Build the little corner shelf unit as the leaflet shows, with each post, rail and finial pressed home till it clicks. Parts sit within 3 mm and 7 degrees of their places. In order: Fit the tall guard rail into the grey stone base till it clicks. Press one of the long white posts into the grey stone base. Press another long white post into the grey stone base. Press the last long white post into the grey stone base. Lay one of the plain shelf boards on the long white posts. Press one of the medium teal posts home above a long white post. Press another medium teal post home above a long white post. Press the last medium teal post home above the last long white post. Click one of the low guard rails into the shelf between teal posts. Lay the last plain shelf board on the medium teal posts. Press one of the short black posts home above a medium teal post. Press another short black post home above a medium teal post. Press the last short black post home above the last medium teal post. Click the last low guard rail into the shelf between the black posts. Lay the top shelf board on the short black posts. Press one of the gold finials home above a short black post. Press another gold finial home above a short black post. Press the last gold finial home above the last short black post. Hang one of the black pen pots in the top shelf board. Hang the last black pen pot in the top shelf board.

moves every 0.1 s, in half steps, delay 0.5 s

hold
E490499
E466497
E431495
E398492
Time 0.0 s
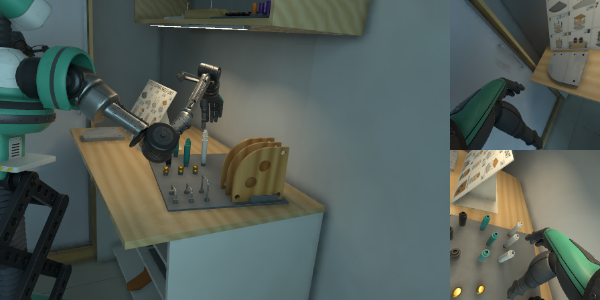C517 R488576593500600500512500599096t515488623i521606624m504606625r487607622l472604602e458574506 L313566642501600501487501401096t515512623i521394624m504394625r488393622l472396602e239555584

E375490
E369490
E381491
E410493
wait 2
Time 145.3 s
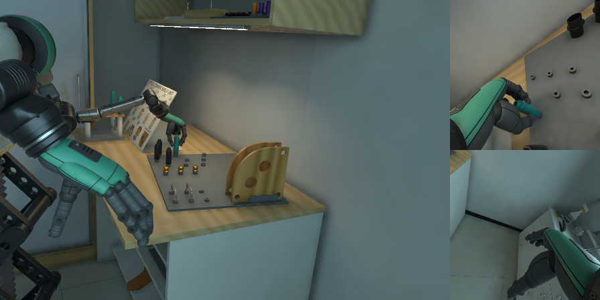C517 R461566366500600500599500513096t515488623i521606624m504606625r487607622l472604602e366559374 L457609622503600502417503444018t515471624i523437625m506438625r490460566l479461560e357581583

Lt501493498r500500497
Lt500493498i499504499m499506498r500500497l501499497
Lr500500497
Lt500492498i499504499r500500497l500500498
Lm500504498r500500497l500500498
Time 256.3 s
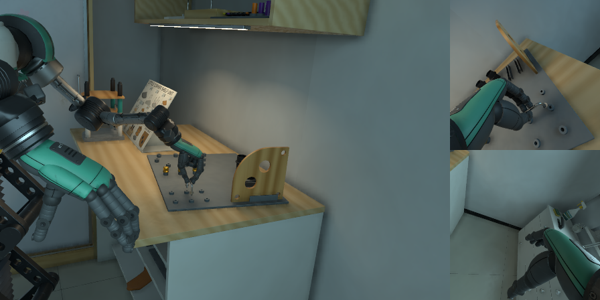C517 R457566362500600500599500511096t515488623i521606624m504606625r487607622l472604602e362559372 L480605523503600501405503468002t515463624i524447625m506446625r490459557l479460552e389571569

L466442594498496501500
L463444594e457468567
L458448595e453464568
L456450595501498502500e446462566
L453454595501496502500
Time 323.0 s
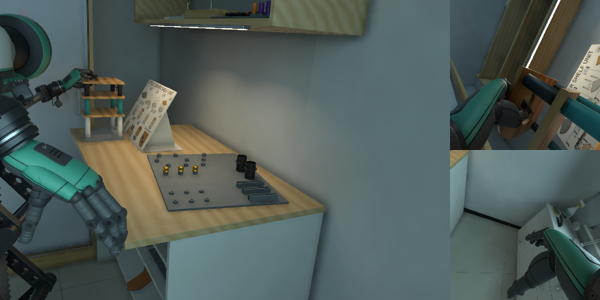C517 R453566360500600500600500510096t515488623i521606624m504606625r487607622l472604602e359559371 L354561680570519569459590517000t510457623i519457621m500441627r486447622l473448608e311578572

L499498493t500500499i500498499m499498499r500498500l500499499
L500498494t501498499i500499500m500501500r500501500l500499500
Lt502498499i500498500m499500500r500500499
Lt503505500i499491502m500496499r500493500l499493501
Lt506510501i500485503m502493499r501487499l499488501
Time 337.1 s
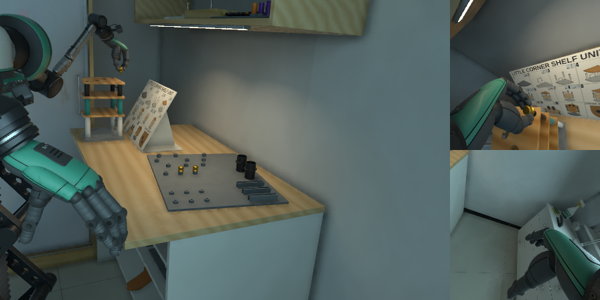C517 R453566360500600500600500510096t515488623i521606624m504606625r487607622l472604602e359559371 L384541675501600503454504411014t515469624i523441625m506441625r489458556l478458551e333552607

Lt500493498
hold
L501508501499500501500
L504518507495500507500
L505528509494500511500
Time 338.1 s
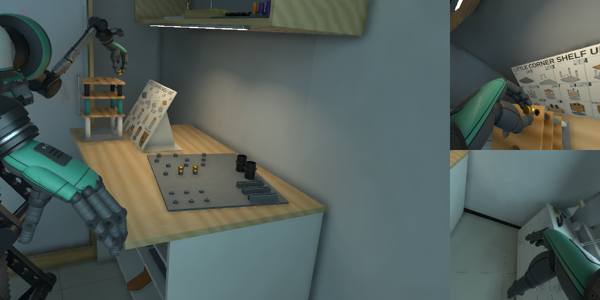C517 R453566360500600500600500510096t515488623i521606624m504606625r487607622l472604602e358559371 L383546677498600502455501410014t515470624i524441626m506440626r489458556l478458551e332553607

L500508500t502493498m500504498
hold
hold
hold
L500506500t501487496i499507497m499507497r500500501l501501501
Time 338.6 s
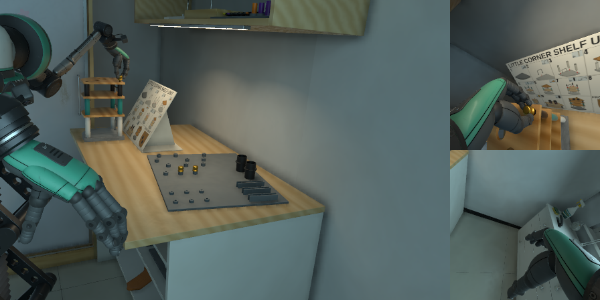C517 R453566360500600500600500510096t515488623i521606624m504606625r487607622l472604602e359559371 L384552677493600500455497411014t515470624i524441626m506440626r489458556l478458551e332553607

L500512500t502478492i498511495m499511495
L500516500t502476491i498512495m499512495l501500500
L500516500t502475491r500499499
L500520500t503472489i497513496m499514494
L500524500t503469487i497514495m499516493l500500499
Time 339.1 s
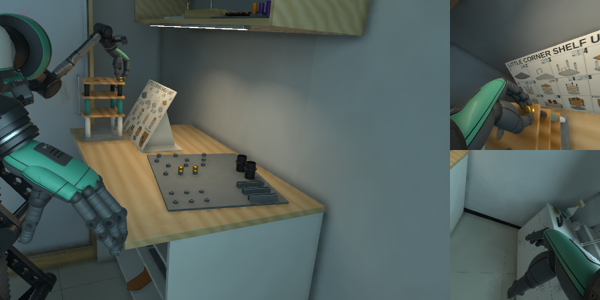C517 R453566360500600500600500510096t515488623i521606624m504606625r487607622l472604602e359559371 L384553677493600500455497411014t516470624i524441626m507441625r489458556l478458551e332554606

L500524503t504466484i496516493m499517491
hold
Lt505468485
Li497517493m504516492
hold
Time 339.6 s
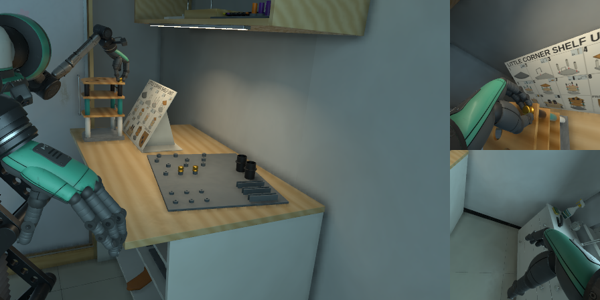C517 R453566360500600500600500510096t515488623i521606624m504606625r487607622l472604602e358559371 L384554677494600501455498410011t515468624i524443625m505441625r490457556l479458552e331555606

L498518504
L500510503
L501504501
L501498501t503469486i497518492m502517491
L501496501
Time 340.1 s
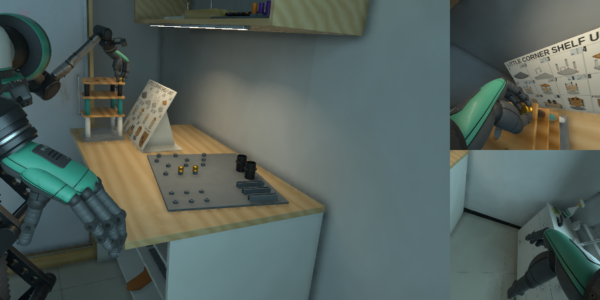C517 R453566360500600500600500510096t515488623i521606624m504606625r487607622l472604602e358559371 L384554677494600501455498411009t514466623i523442625m502442625r490457556l478458551e331555605

hold
Lt503472488i495513494m504516492
Lt504469486i495514494m504517491
hold
Lt503472488i496513494m499517491r500500499
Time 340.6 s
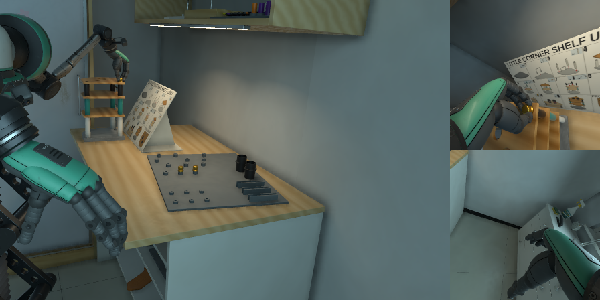C517 R453566360500600500600500510096t515488623i521606624m504606625r487607622l472604602e359559371 L384554677493600500455497411009t515466623i525443625m502442625r490457556l478458551e332555606

Lt501481494i497508497m499511495
Lt500493498i499503499m499504498
L500500500t501500500i500499500m501500500r500500501
L500502500t500501500i500498500m501499500
Lt500501500i500498500m501499500
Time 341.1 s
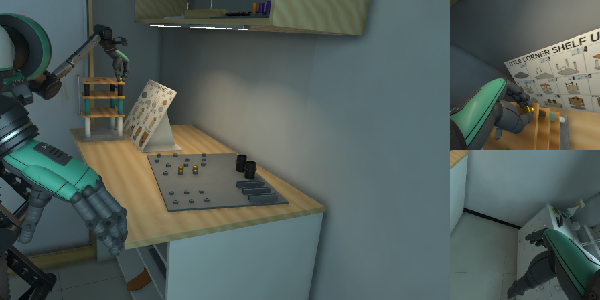C517 R453566360500600500600500510096t515488623i521606624m504606625r487607622l472604602e359559371 L384554677493600500456497410010t515467623i524444625m507440626r490457556l478458551e332555606

Lt500501500i500498500m500498500
Lt500504500i500493500m500494500r500500501l500501501
Lt500511500i500486500m499488499r500501502
Lt500509500i499488500m499490499r500503504l501502505
Lt500505500m500495499r500503504l501501504
Lr500503504l501502504
Lt501499500m500501500r500500502l500500504
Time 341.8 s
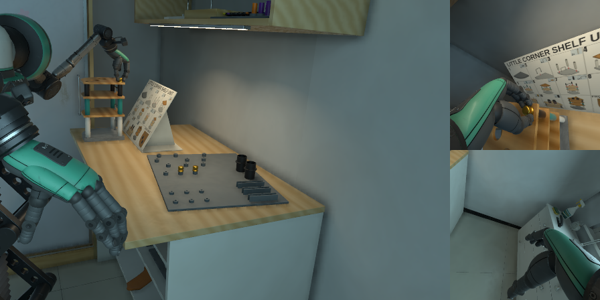C517 R453566360500600500600500510096t515488623i521606624m504606625r487607622l472604602e359559371 L384554677493600500455497411017t515471624i525441625m507437626r490457557l478458551e332555606

L501488499r500500502l500500504
L503466497r500500502
L524464484500508500500r500500502
L556486466499518499500
L581512449499526499500r500499501
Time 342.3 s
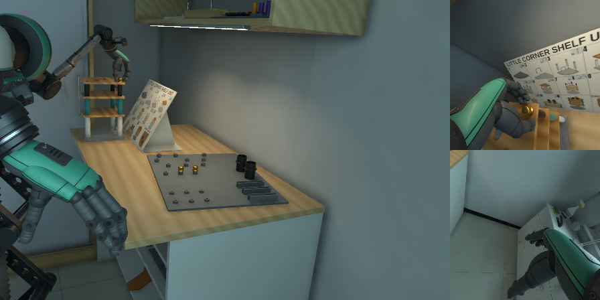C517 R453566360500600500600500510096t515488623i521606624m504606625r487607622l472604602e359559371 L384554677493600500455497411037t514480624i524428625m507427625r490461562l479461556e332555606

L590524441499530499500r500499501e507506499
L591530437500532497500r500499501e506508497
L587532432500532497500
L580536428497532497500
L574540423497532497500
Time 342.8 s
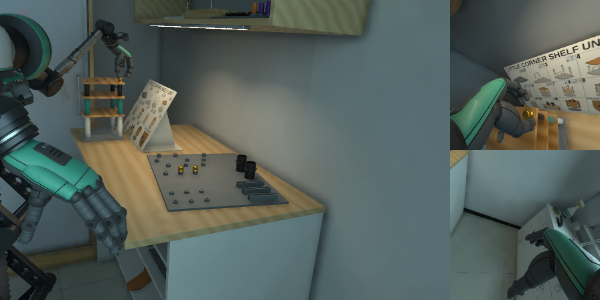C517 R453566360500600500600500510096t515488623i521606624m504606625r487607622l472604602e358559371 L391550673494600500448497414036t515479624i524428625m506428625r490461565l478461560e334552608

L569544419497532497500
L565546417499532496500
L565546417497532497500
L565546417497532497500
L564546418497532497500
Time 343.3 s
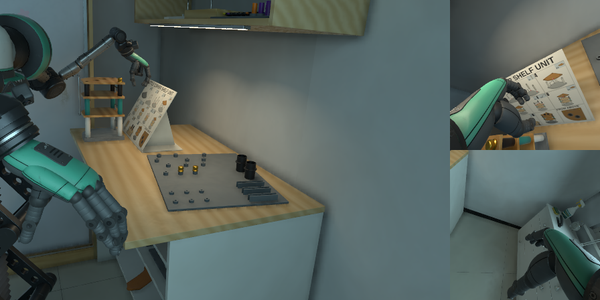C517 R453566360500600500600500510096t515488623i521606624m504606625r487607622l472604602e359559371 L413557656495600501427497432036t515479624i524428625m506428625r490460566l478461560e336555607

L563546417499532496500
L564544418499532496500
L564546418497532497500e521500500
L564546418497530497500e527500500
L564546418497530497500
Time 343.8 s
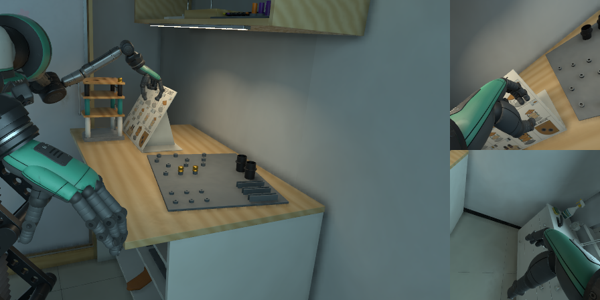C517 R453566360500600500600500510096t515488623i521606624m504606625r487607622l472604602e359559371 L430569636497600501411498454036t515479624i524428625m506428625r490460566l478461560e338559604

L562546420499530496500
L558548418499532496500
L553550415500530497500
L550552412499530499500
L543554410497530497500
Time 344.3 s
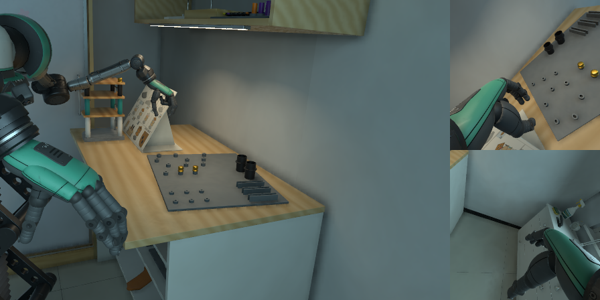C517 R453566360500600499600500510096t515488623i521606624m504606625r487607622l472604602e359559371 L446580615499600501402500480036t515479624i524428625m506428625r490460566l478461560e345560604

L539556409499528496500
L533556411499526496500
L530554414499526496500
L522550432499520499500
L512546460499512499500
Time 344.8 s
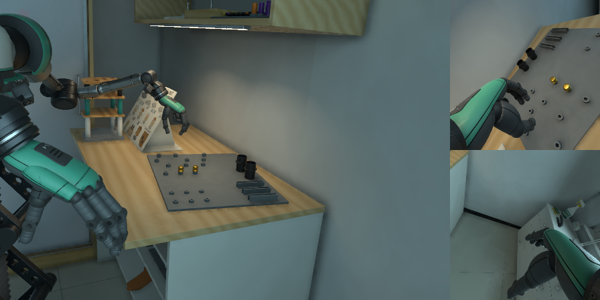C517 R453566360500600500600500510096t515488623i521606624m504606625r487607622l472604602e359559371 L460592593501600500400501507036t515479624i524428625m506428625r490460566l478461560e355564599

L505532485
L499518499
L500504500
hold
hold
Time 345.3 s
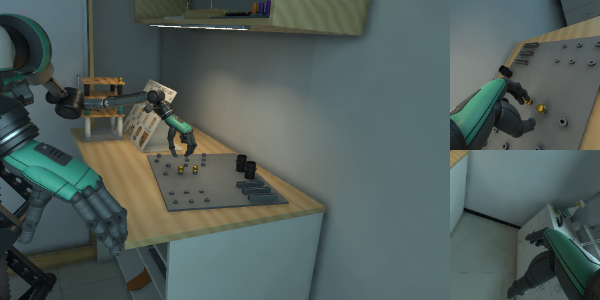C517 R453566360500600500600500510096t515488623i521606624m504606625r487607622l472604602e359559371 L468605573503600499404503528036t515479624i524428625m506428625r490460566l478461560e361570592

hold
L501514499t500498500i500501500m500502500
L500530497t500497500m500501500
L500536497501502501500t500493499i499503500m500503499r500500498l501500498
L500530500t500501500i500499500m500500501r500500501l501500500
L500516500t500497500i500501500m500502500r500501500
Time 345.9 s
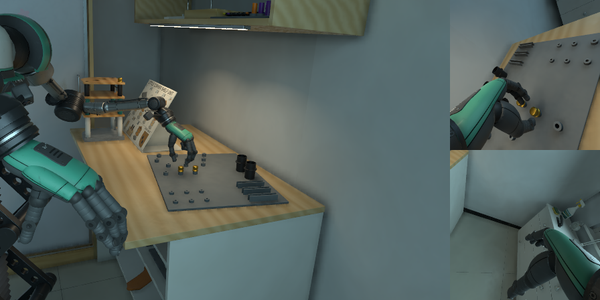C517 R453566360500600500600500510096t515488623i521606624m504606625r487607622l472604602e359559371 L468609572503600498404504529036t515479624i524428625m506428625r490460566l478461560e361571592

Lt500503501m500500501r500500501l500500501
hold
L500500500t500499500m500502500
Lt500495500i500503501m500506500
hold
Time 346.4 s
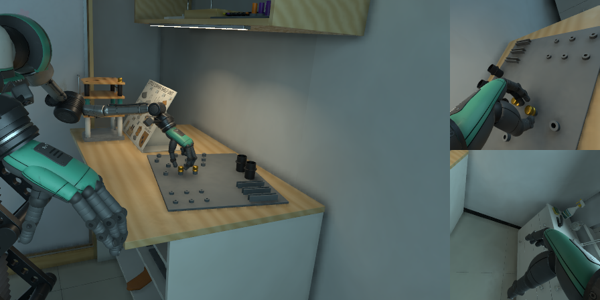C517 R453566360500600500600500510096t515488623i521606624m504606625r487607622l472604602e359559371 L468615571503600499405503530031t515475624i524429625m506430625r490460565l479461559e361572590

Lt500496500i500504500m500505500
Lt500496500i500506500m500506500
Lt499496500i500506500m500506500
Lt499496500i500506500m500506500
Lt500501500i500506500m500500499
Li500507500
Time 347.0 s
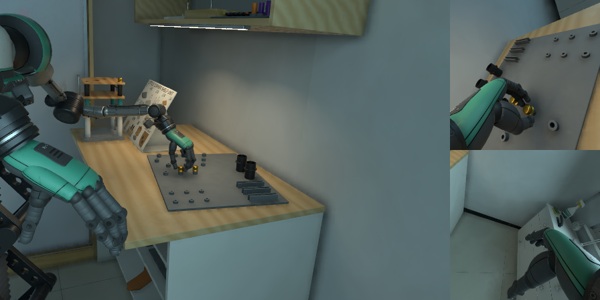C517 R453566360500600500600500510096t515488623i521606624m504606625r487607622l472604602e359559371 L468616571503600499405503530023t515472624i524432626m506435626r490460566l479461560e361572590

Lt500495499i500502499m500504499
Lt501489497i499503498m500507498r500500498l500500498
Lt501490498i499502498m500505499r500500497
Lt501490497m500505498r500500497l501500497
Li499504499r500500497
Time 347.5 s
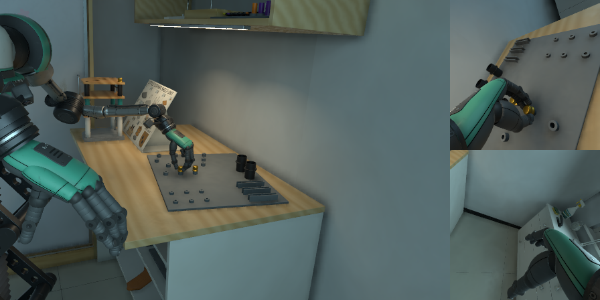C517 R453566360500600500600500510096t515488623i521606624m504606625r487607622l472604602e359559371 L468616571503600499405503530016t515471625i524440626m506439626r490460566l479461560e361572590

Lr500500497l501499498
Lm499506498r500500497l500500498
Lt501490498r500500497l500500498
Ll500500498
L500490500i499505498r500499497l500499498
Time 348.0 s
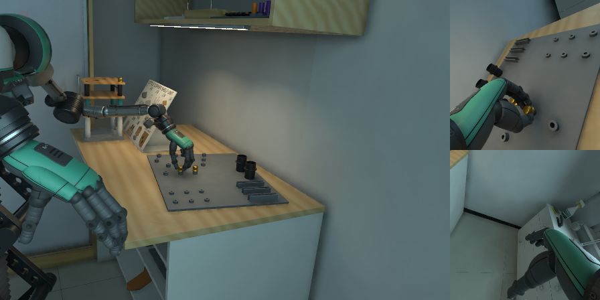C517 R453566360500600500600500510096t515488623i521606624m504606625r487607622l472604602e359559371 L468616571503600499405503530014t515469624i524440626m507441626r490460562l479461556e361572590

L499474501t501489497l500499498
L491462511500496500500m500506497l500499498
L479462527500490500500r499499499
L464464546500484500500
L450462564500478500500
L442456576500476500500r500498499l500499499e436480531
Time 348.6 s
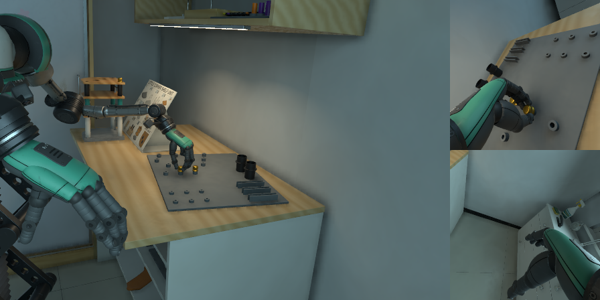C517 R453566360500600500600500510096t515488623i521606624m504606625r487607622l472604602e359559371 L468615571503600499405503530013t515469625i524440626m506441626r490459558l479460553e361572591

L439454582500474500500t500487496m500507497
L438452580500474500500
L438450580501474501500i499506498
L439448579500474503500
L440446580499474501500
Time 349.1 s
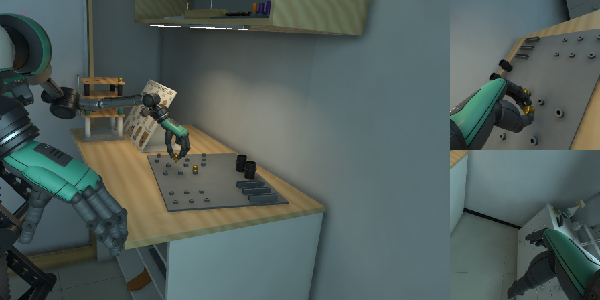C517 R453566360500600500600500510096t515488623i521606624m504606625r487607622l472604602e359559371 L460605582503600500402503517013t515469625i524440625m506441625r490458557l478459552e350568597

L442444579499474501500
L442442579501474501500
L442440579501474501500
L442440579501474501500
L442440579500474503500
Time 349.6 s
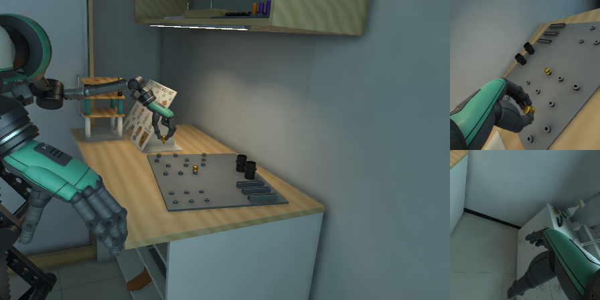C517 R453566360500600500600500510096t515488623i521606624m504606625r487607622l472604602e359559371 L444593603504600500400504494013t515469625i524440625m506441625r490457556l478458551e335562602

L442440579500474503500
L440440580500474500500
L440440580500474500500
L440440580501474501500
L442440582501474501500
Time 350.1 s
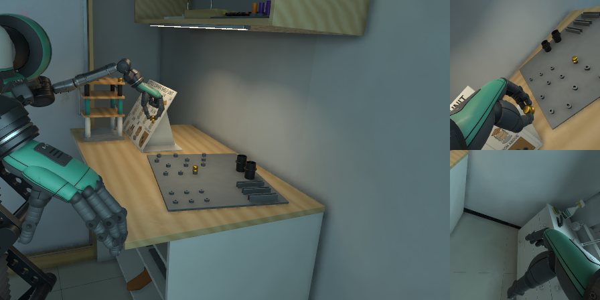C517 R453566360500600500600500510096t515488623i521606624m504606625r487607622l472604602e359559371 L429578623504600501404504472013t515469624i524441625m506441625r490457556l478458551e328561601

L442440582501474501500
L440440580500474500500
L440440580500474500500
L440440580501474501500
L442440579501474501500
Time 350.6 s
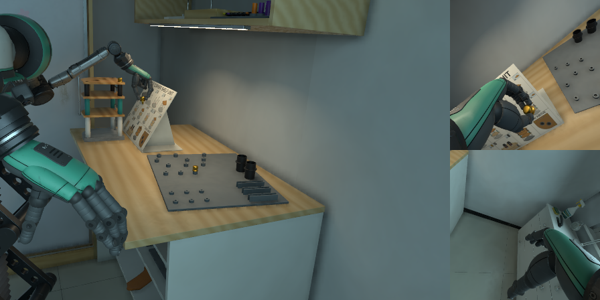C517 R453566360500600500600500510096t515488623i521606624m504606625r487607622l472604602e359559371 L414563643503600502413504451013t515469624i524441625m506441625r490457556l478458551e327559602

L442440579501474501500
L439446582501472501500e504454523
L437452586501472501500e505454520
L436466587501472501500t501488497i499505499m499508497e505458517
L433476590501470499500
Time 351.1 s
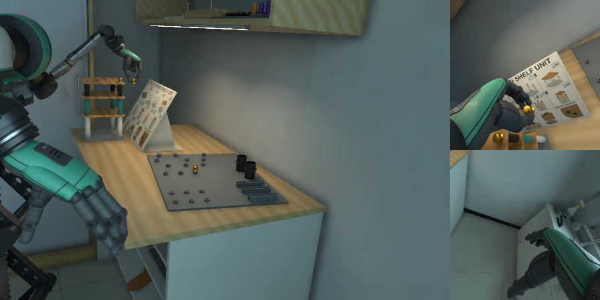C517 R453566360500600500600500510096t515488623i521606624m504606625r487607622l472604602e359559371 L399548663502600502426503433013t515469624i524441625m506441625r490457556l478458551e329552607

L433492593501470501500
L431502594501470501500
L434510591503470500500
L437518586503470500500
L450524567503478500500
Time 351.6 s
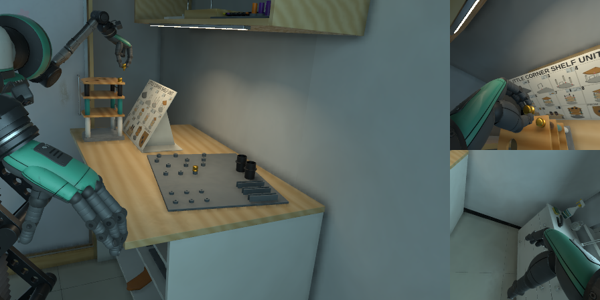C517 R453566360500600500600500510096t515488623i521606624m504606625r487607622l472604602e359559371 L384537683501600502444503417013t515469625i524440626m506441626r490457556l478458551e331541612

L471534540501488501500
L489532515
L498520504501498501500
L500506500503498500500
L500500500
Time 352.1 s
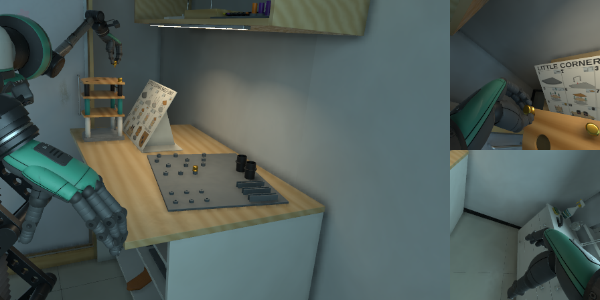C517 R453566360500600500600500510096t515488623i521606624m504606625r487607622l472604602e359559371 L367539705501600502467502406013t515469625i524441626m506442626r490457556l478458551e334532614

hold
L500502500501500501500
L503514500500500506500
L506528500500500508500
L507534502498500510500
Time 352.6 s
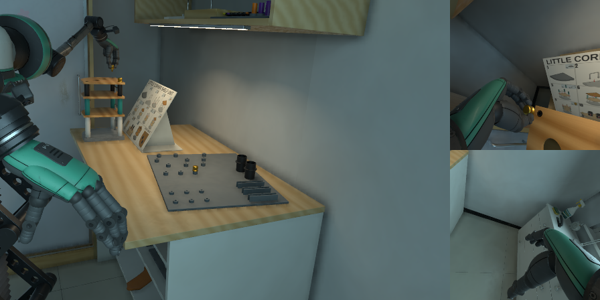C517 R453566360500600500600500510096t515488623i521606624m504606625r487607622l472604602e359559371 L365544709500600503470503405013t515469625i524441626m506442626r490457556l478458551e333534614

L506530500500500508500
L503522500
L500516500e490506495
L500512500
L500510500
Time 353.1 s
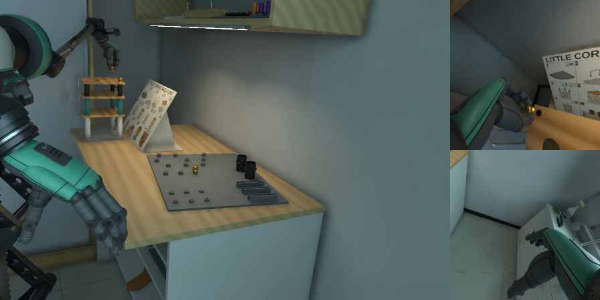C517 R453566360500600500600500510096t515488623i521606624m504606625r487607622l472604602e359559371 L365548709496600503470502405013t515469625i524441626m506442626r490457556l478458551e333535614

hold
hold
hold
hold
hold
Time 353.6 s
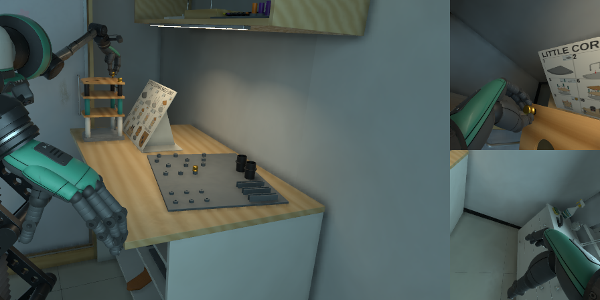C517 R453566360500600500600500510096t515488623i521606624m504606625r487607622l472604602e359559371 L366552709493600503470501405013t515469625i524441626m506442626r490457556l478458551e332537613

L500506500t501484495i498507497m500510495l500500501
L500514500t502473489i497512495m500515492r500501501l501501501
L500518500t504464483i497517493m499519489
L500518500
L499524501r500499499
L499530501l500499499
